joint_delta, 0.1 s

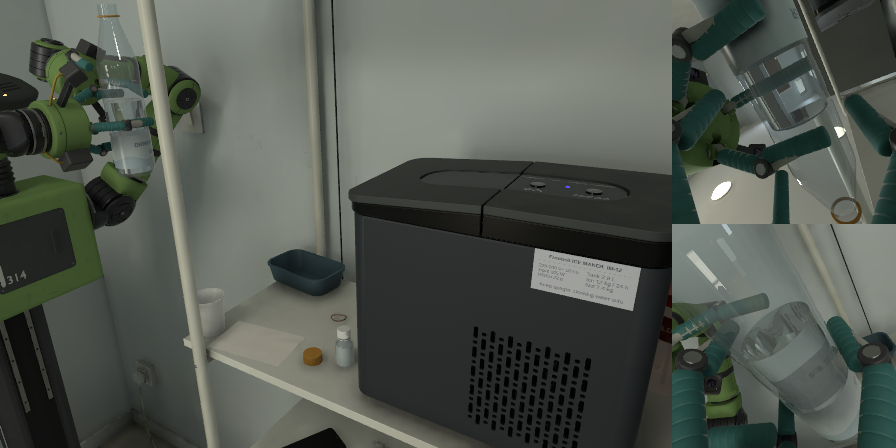R joints 139 37 -107 101 22 30 -71, 405 81 404, 2 100 -4, 100 -2 0, 81. L joints 153 33 -81 114 82 -87 78, 404 54 441, 96 -15 -23, 15 99 -1, 102. Torso joints 634. Camera 1162 -434 530, -53 77 -35, 83 56 -4

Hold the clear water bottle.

R482496498481495513489496 L495501546501525457495501
